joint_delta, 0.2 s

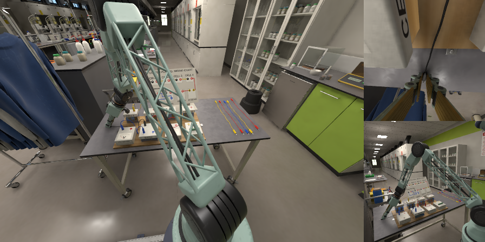R joints 16 42 107 78 28 59, 913 -92 31, 48 34 -81, -58 81 0, 12. Torso joints 25. Base. Camera 31 141 645, 46 -62 -63, -80 -60 0

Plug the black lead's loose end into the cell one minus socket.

R500498500497500504488 B500500500
